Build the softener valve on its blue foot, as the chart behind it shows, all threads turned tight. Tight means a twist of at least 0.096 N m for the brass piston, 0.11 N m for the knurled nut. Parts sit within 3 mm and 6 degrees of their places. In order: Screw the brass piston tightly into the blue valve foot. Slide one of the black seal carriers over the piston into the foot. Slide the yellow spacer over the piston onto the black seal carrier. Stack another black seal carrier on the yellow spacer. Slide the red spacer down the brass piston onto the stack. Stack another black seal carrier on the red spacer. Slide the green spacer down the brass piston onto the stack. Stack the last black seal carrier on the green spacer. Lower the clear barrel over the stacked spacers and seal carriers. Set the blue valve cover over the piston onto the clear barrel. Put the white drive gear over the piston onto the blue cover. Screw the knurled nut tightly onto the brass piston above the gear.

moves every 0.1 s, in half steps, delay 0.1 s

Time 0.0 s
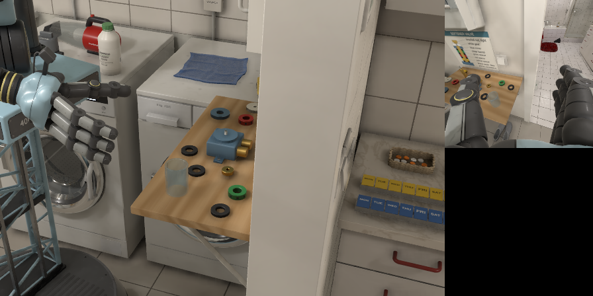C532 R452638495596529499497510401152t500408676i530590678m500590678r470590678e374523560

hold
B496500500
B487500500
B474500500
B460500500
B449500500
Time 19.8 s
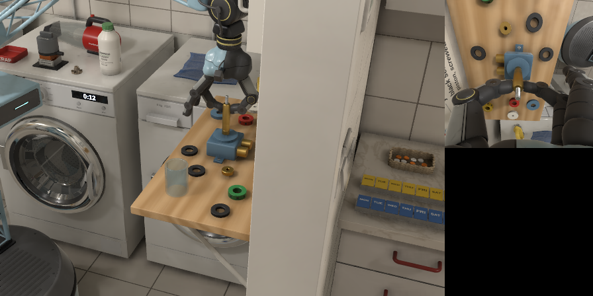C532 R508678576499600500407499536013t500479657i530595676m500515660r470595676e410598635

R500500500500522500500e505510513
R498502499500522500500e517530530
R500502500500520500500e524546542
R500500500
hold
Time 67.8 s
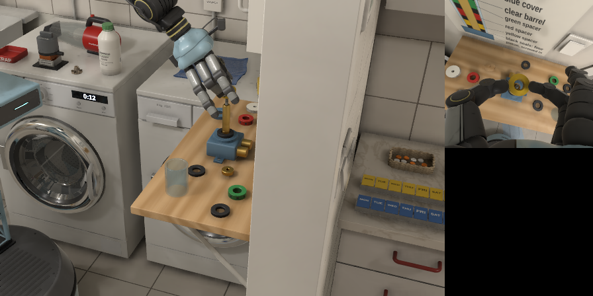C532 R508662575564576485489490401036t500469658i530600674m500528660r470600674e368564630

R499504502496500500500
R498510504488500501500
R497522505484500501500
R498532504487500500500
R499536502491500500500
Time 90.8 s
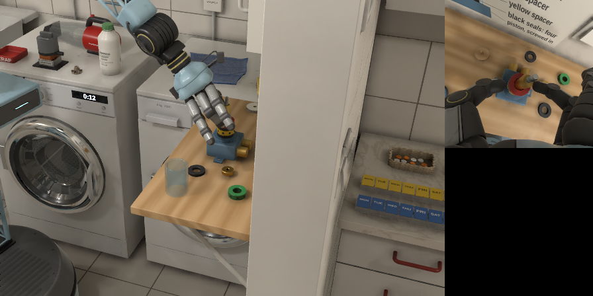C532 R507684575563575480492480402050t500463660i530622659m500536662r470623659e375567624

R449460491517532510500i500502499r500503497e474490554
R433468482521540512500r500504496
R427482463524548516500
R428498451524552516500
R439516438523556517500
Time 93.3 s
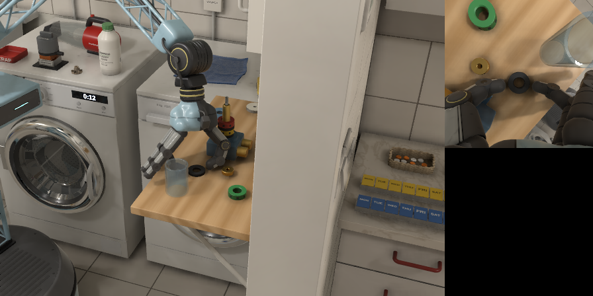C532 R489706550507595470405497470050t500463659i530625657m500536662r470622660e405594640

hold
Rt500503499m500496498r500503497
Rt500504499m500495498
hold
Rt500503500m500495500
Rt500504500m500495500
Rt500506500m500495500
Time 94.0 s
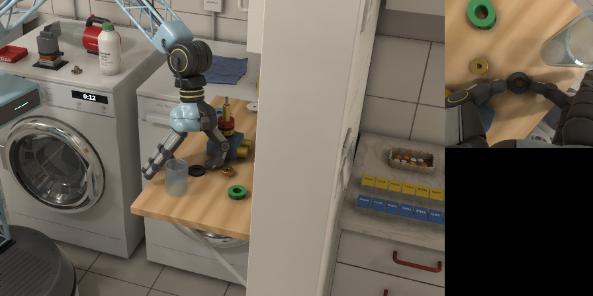C532 R489706550507595470405497470040t500467657i530625657m500530660r470621660e405594640

Rt500502501m500499500
Rt500501500i500499501m500497499r500503497
Rt500502499i500496503m500495497r500500499
Ri500495505m500494497r500499501
R498498499i500495504m500494498r500499501
R500488500i500493506m500495499
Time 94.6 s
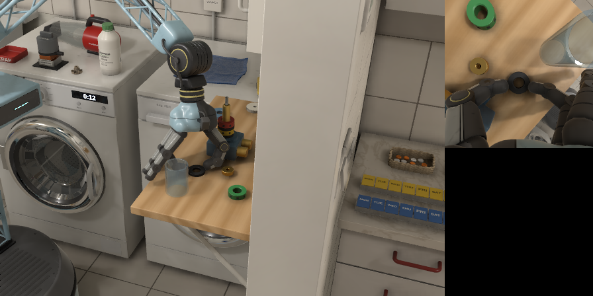C532 R489706550506595470405497470036t500469657i530621661m500528659r470618663e405594640

R494472499r500499500
R485456499t500504499i500495504m500495499r500498502
R472436502502492501500t500503499m500496499r500496503
R466414506504480502500r500493505
R470398512504466502500t500504499i500498501r500494504
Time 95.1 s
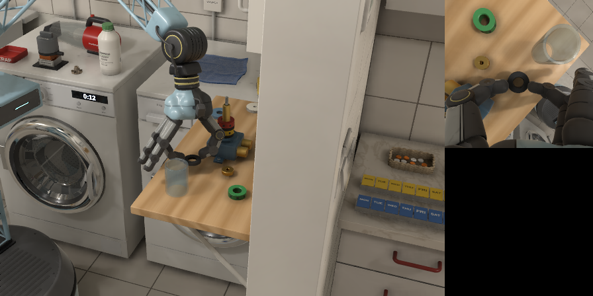C532 R486696551507595471406497466034t500469658i530613666m500527660r470615665e400589640

R482394520504456502500i500497502m500495498r500494504
R505398531504448502500t500505498i500494504m500494498r500493504
R525404541504444502500i500493505m500492498r500493504
R544416547504442502500t500506498i500494504m500491497r500493504
R559432552502440501500t500506497i500497502m500490496r500493504
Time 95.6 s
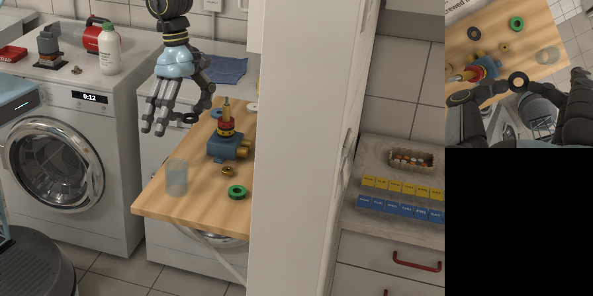C532 R486670558517596479429497429034t500469658i530607671m500527660r470604672e382572634

R571452556501440498500i500500499r500494503
R578470559500442496500t500507497i500500499m500489496
R570492553498450495500i500499501r500497501
R555512542498462495500i500494503r500497501
R535518525500476496500i500495503r500497501
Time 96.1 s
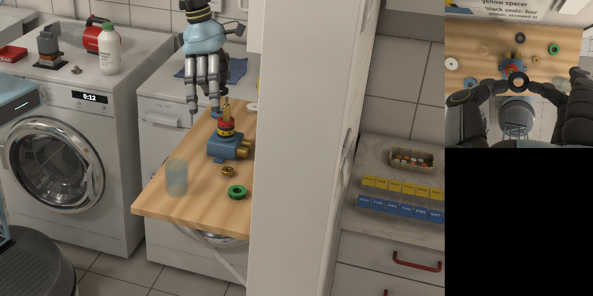C532 R504661573527596489471497404034t500470658i530605672m500527661r470597675e382572628

Ri500499500
R502504501501498498500i500499500
R498502499t500505498m500492497
Rt500504499i500498501m500495498r500501499
Ri500499500r500504498
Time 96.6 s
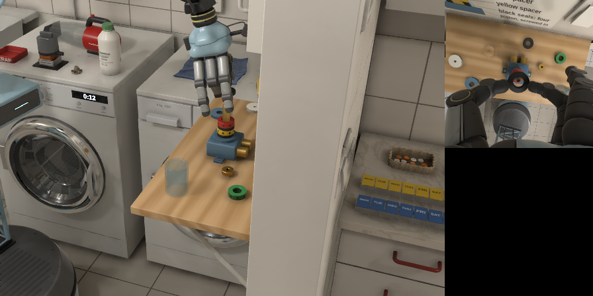C532 R507663575529595491479497402034t500469658i530599674m500527661r470594676e384573627

Ri500501499r500506497
Ri500502499r500506498
hold
Rt500504498i500502499r500502499
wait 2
R500508500503500508500
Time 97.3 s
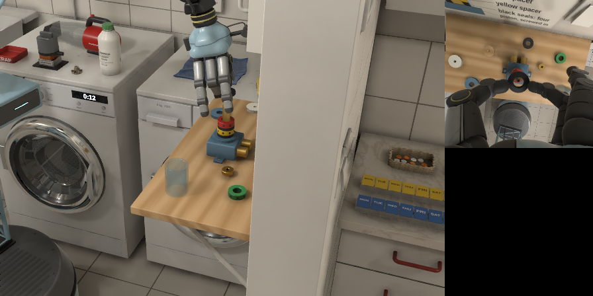C532 R507663575529595491478497402034t500470658i530601673m500527661r470602673e384573627

R500518500505500513500
R503530499
R500534500
R498530499
R498528499i500501499
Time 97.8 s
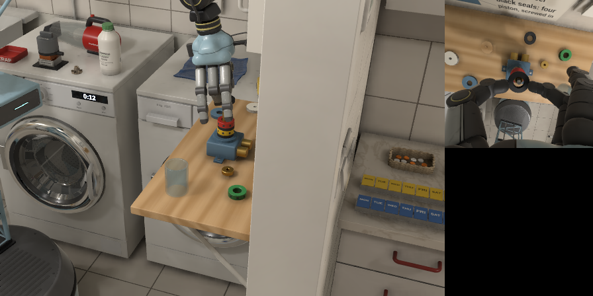C532 R507669575523597493479498402034t500470658i530602673m500527661r470602673e388576626

R500528500
R500530500
R500540500m500494498
R498546499m500495498e515512505
R498538499
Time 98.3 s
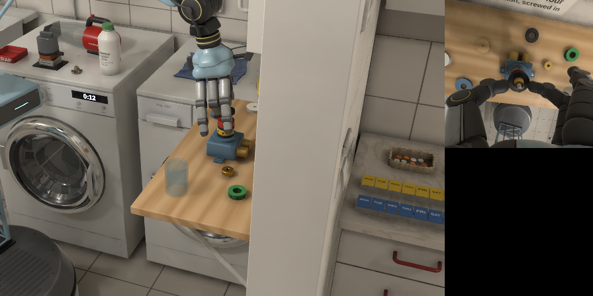C532 R507679575523597493479498402034t500470658i530602672m500527661r470602673e391578626

R500522500
R500508500r500501500
Rm500494498
Rt500505498i500497502m500493498r500498501
Ri500495503m500492497r500496502
Rt500506498i500494503m500491497r500496502
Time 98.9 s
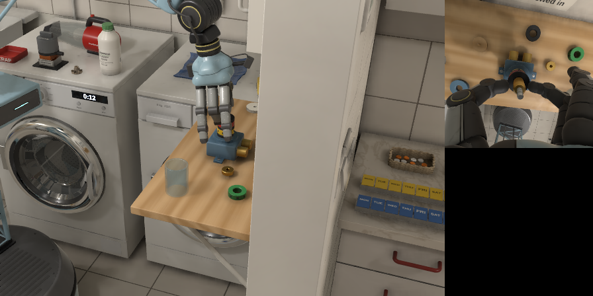C532 R507681575524597493479498402034t500470658i530601673m500527660r470601673e392579627

Rm500490497r500495502
Rt500507497i500497501m500489496
Ri500498501r500497501
Rr500498501
hold
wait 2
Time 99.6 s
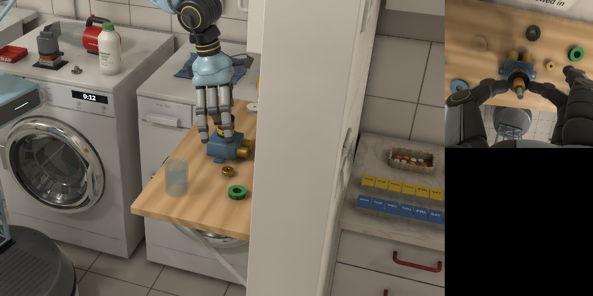C532 R507681575524597493479498402034t500470658i530595676m500527660r470594676e392579627

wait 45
Rt500505498m500494498
Rt500501500m500499500
Rt500499500m500501500
hold
Rt500498500m500501500
Rt500498500m500502500
Rt500495500m500505500
Rt500492503i500513493m500509502r500514493
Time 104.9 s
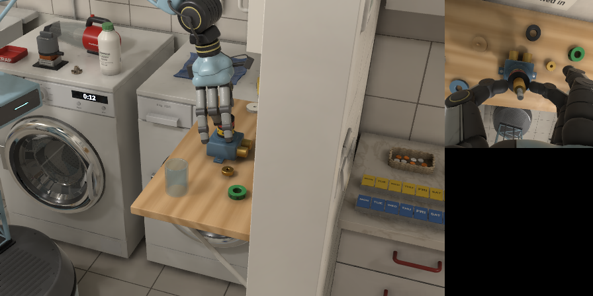C532 R507682575523597493479498402038t500468658i530595676m500529660r470594676e392579627

Rt500494502i500520489m500506502r500520489
R498498499t500497501i500520488m500503501r500523486
Ri500515489r500515489
R500498500i500511491r500510492
R505494498r500506495
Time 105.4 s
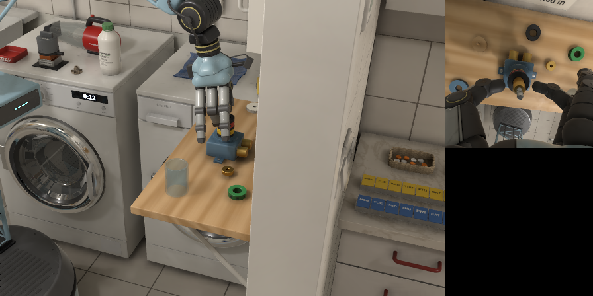C532 R507682575524597493479498402051t500462659i530618662m500536662r470619662e391579627

R520484494496504498500i500505496r500504496
R539478483494508495500
R563480470490514489500r500501499
R571490447487518485500
R564500426484520482500
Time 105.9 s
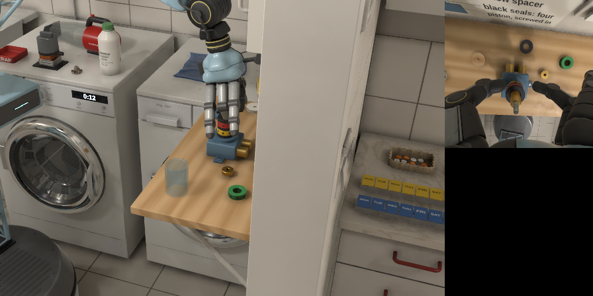C532 R516678570528595486471494404051t500462659i530625657m500536662r470624657e395582628

R545510410484520482500
R520522401483520479500
R501532399483520479500
R483540401486520478500
R472544405488518479500
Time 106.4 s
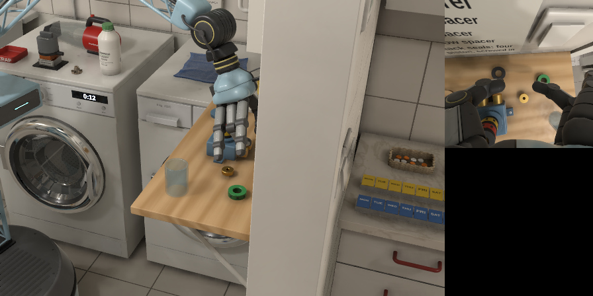C532 R524683546538587468453488412051t500462659i530625657m500536662r470625657e403590626

R461552409488516479500
R459556423489514481500
R467554444490512484500
R476544467493510488500
R487524485
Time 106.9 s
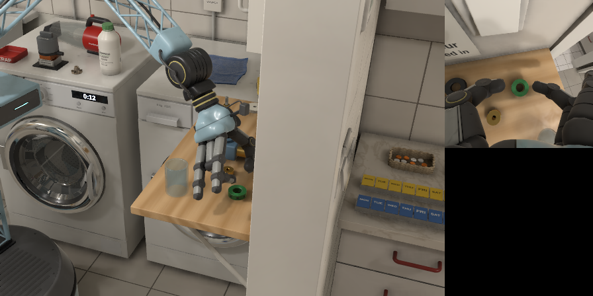C532 R516695527546577456441490420051t500462659i530625657m500536662r470625657e404590622

hold
hold
hold
hold
R499514502
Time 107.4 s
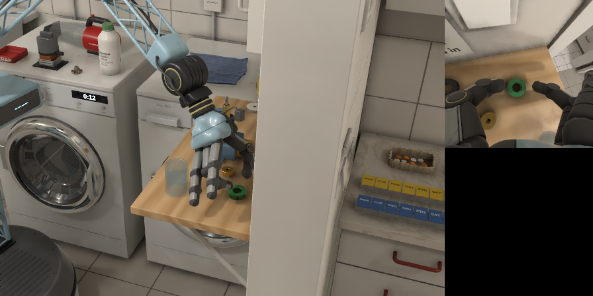C532 R515697526547576455440490421051t500462659i530625657m500536662r470625657e404591622

R496528503
R497536501
R498530499
R498522499
R500516500
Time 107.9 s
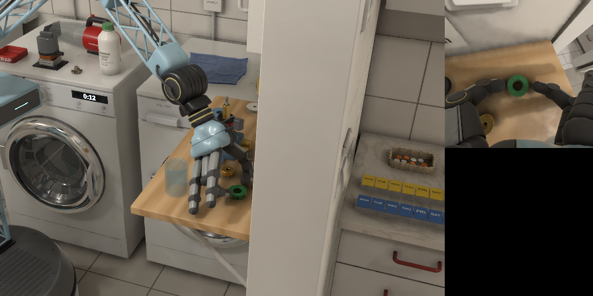C532 R515704526547576455440490421051t500462659i530625657m500536662r470625657e406593622

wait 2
Rt500500501
hold
Rt500501500m500498499
Rt500505499m500495498
R498506499m500495499
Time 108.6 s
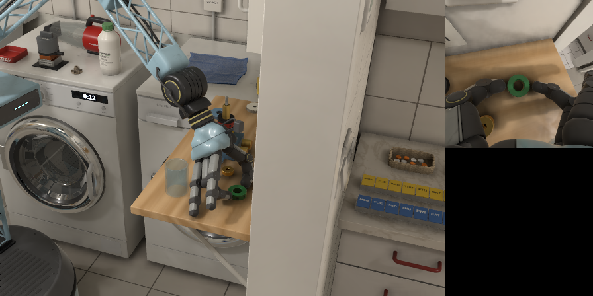C532 R515705526547576455440490421049t500463658i530625657m500535661r470625657e406593621

Rm500496500
R498504499m500495500
Rt500505500m500495500
Rt500501500m500499499
Rt500503499i500497502m500496498r500498502
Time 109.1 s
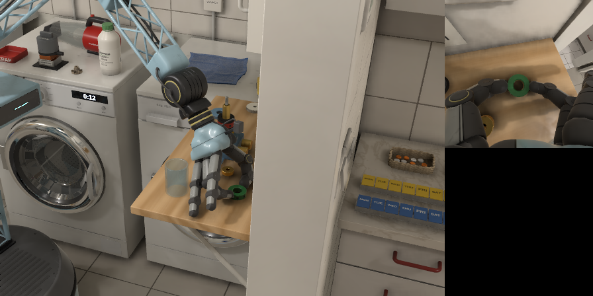C532 R515705526547576455440490421039t500468658i530625657m500529661r470625657e406593621

Rt500505498i500493506m500492496r500493506
Rt500507498i500493506m500490496
R500502500i500492506r500493506
R501494503i500492506r500492506
R502484501i500492506r500492506
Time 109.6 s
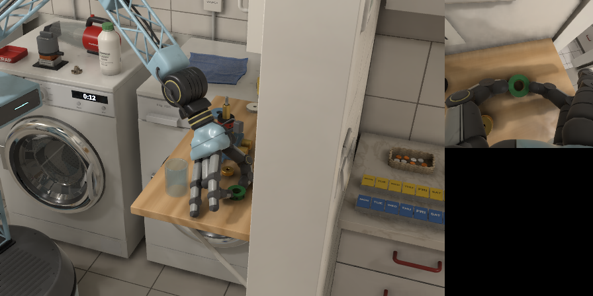C532 R515705526546576454440489421036t500469657i530616664m500528659r470621660e407594621

R504466502i500492505m500491497r500492506
R506446501i500492505m500492497r500492505
R509422509500498496500t500503499i500492505m500495499r500492505
R510408520498496495500i500492504m500496499r500492505
R504404537498492495500i500495502r500492505
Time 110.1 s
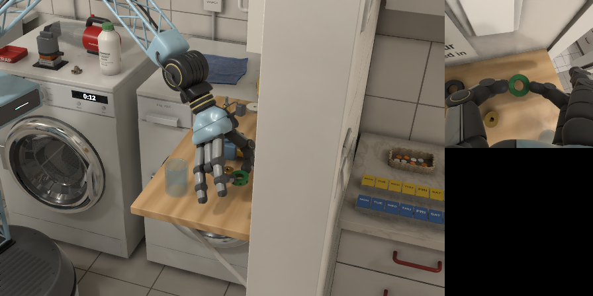C532 R516692527548575455440490420036t500469657i530604672m500529660r470608669e403590623

R497410554498488495500i500498501
R486420567500484496500i500502499
R477428576500482500500
R474438583500482500500m500495498
R472444586499482502500t500504499i500498501m500494498r500498501
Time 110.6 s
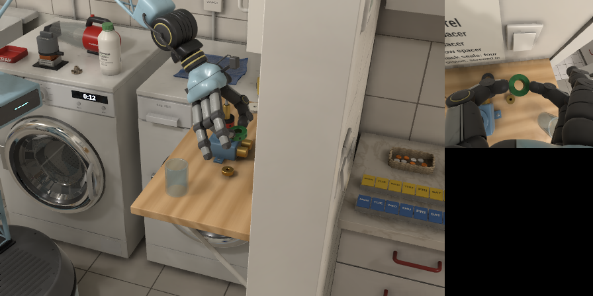C532 R514671543556573461451491414036t500469657i530601673m500529660r470602673e388576628

R474452592500482504500t500503499i500497502m500495498r500497501
R478456594502482505500t500504499i500496502m500494498r500497501
R482468593502482505500i500496502m500493498r500496502
R488480585502482505500t500505498m500492497
R496502565500486504500i500497501r500497501
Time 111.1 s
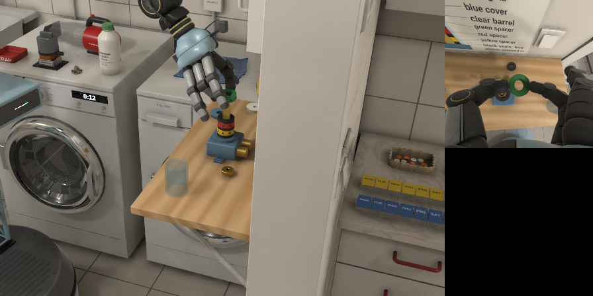C532 R508660567560574470465490407036t500469658i530597675m500529660r470597675e371566634

R502520538500492504500t500504499m500494498
R501520516t500503499i500501500m500495498r500501499
Ri500504498r500504498
Ri500505498r500505498
Ri500504498r500505498
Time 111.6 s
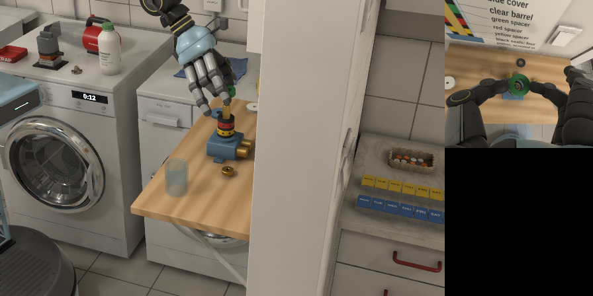C532 R508662575559576473470489405036t500470658i530598675m500529660r470597675e369565636

Ri500503498
hold
hold
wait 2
R501508503492500503500
R499518506484500506500
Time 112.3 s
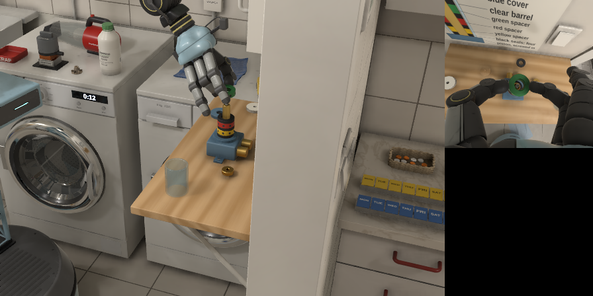C532 R508662575559576473470489405036t500470658i530601673m500529660r470601673e369565636

R500528509487500505500i500501500
R501532503i500500501
R500530496
R500530500i500499500
R498530504i500500499r500501499
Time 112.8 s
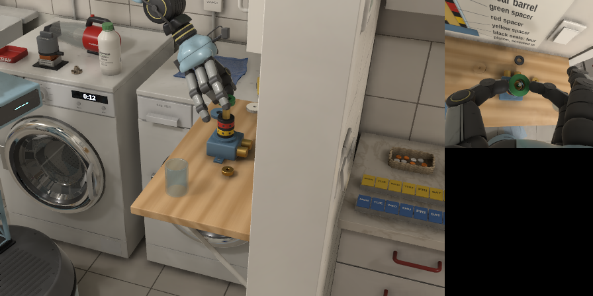C532 R508669575557575467471481406036t500470658i530602673m500529660r470601673e373568642

R498532499
R500536500500500500500i500501500m500493498r500499500
R500534500i500500501m500493498
R499532502i500497502r500498501
R499532502t500503500i500495502m500491498r500497502
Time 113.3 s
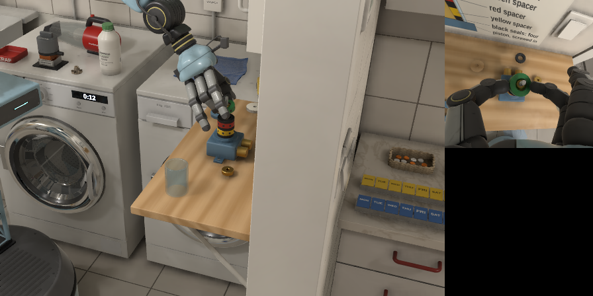C532 R508675575558575467471481406037t500470657i530602673m500531659r470601673e376570641

R501522503t500504499m500490497r500496502
Rt500505499i500496502m500489497r500496502
Rt500505498m500488496
Rr500498501
Rt500504499m500491498
R501502503t500501499i500501500m500497499r500501500
R501500503t500499500i500501499m500500501
Rm500501500
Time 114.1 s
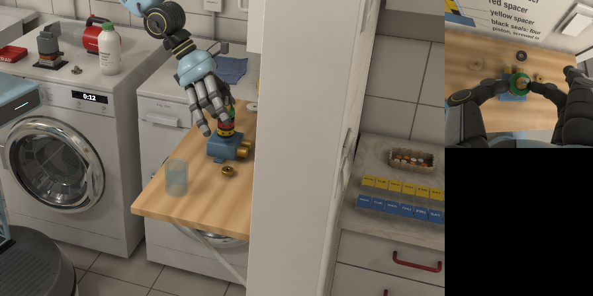C532 R508679575557575467471481406038t500470657i530596676m500531660r470597675e377570641

Rt500499500
Rt500498500m500500499
Rt500496500m500502500
Rt500494502i500510495m500504504r500509495
Ri500518490m500503502r500517490
Rt500496502i500520488r500518489
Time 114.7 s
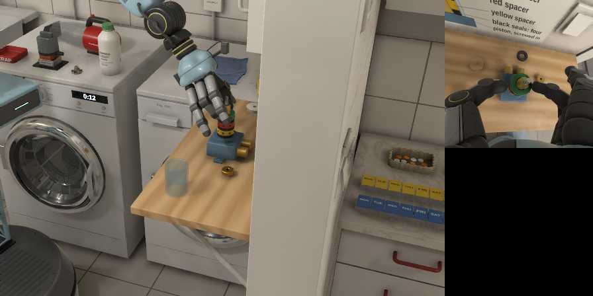C532 R508679576557575467471481406047t500466658i530602673m500536662r470602673e377570641

R502498496i500517488r500516489
R513486491504502502500i500511492r500511491
R530476483510504502500t500499500i500507494r500508494
R555476468520510505500r500505496
R574484455528516507500i500502498
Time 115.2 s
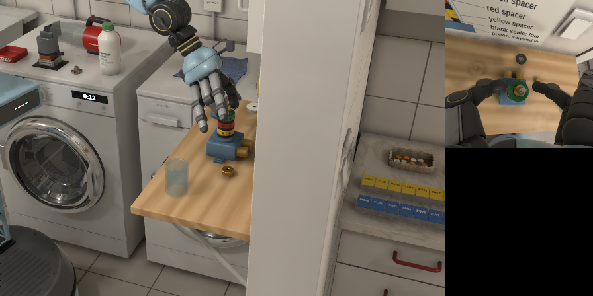C532 R512676573556577469469485406050t500463660i530622659m500536662r470623658e379571639

R583500446533522509500i500504496
R577516444535520510500
R561538447529510514500
R541558451521498517500
R522578468507476519500
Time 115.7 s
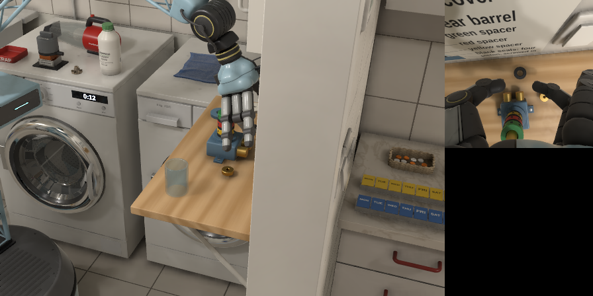C532 R530680560543589484456505410050t500463659i530622659m500536662r470625657e399586624

R507590486495458520500
R503582499490458515500
R506562507491468509500
R506532507494482504500
hold
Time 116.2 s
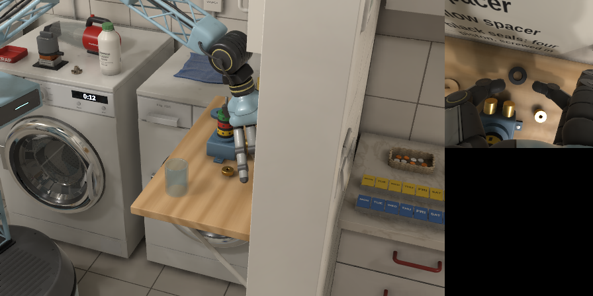C532 R532699559533594491483497401050t500463659i530622659m500536662r470625657e410598613

hold
hold
R510514498
R519528498
R517532497
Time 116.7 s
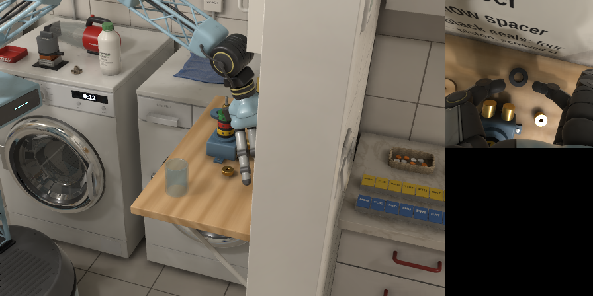C532 R534701559534594491484496401050t500463659i530622659m500536662r470625657e411600612

R505522498
R498512499
R500510500
hold
R500506500
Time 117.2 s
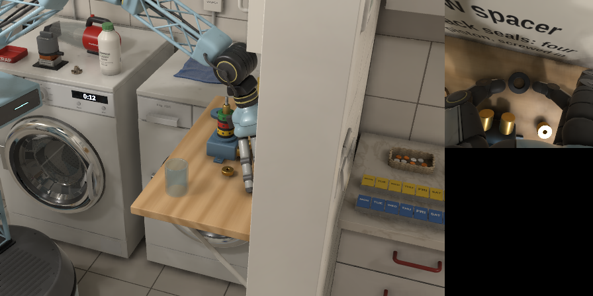C532 R535705558534594491484496401049t500463659i530622659m500536662r470625657e414603612

Rt500499501
hold
Rt500501500i500503497m500498499
Rt500504499m500495498
Rt500504500
Rm500496499
Rt500503500m500495500
Rt500506500m500495500
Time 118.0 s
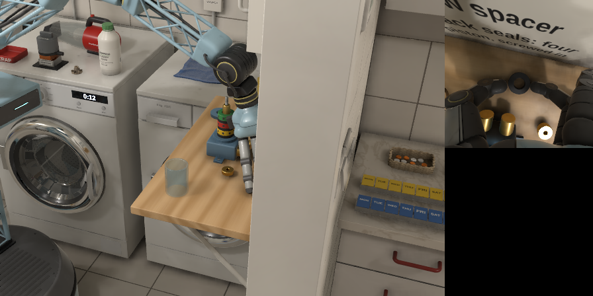C532 R535706558534594491484496401042t500466658i530621660m500531660r470625657e414603612

Rm500495500
Rt500500501m500499499
Rt500501499i500502498m500495498r500499501
Ri500499500m500494498r500496503
R500500500t500502499i500498501r500494505
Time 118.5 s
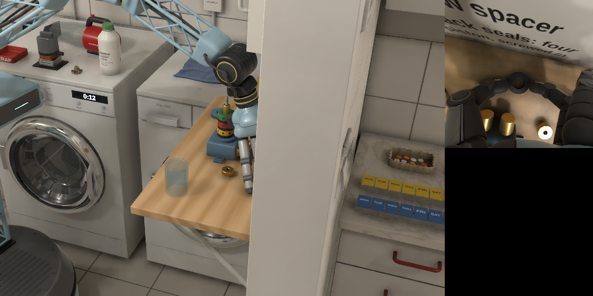C532 R535706558534594491484496401036t500469658i530621660m500528660r470625657e414603612

R500494500t500503499i500499501r500494505
R498484499t500504499i500501499m500495499r500492506
R487470490502502496500t500505498i500501499m500494498r500492506
R473458474503504493500i500499501m500493497r500492506e472462498
R456444457504510486500t500505498i500494504r500492505e455442492
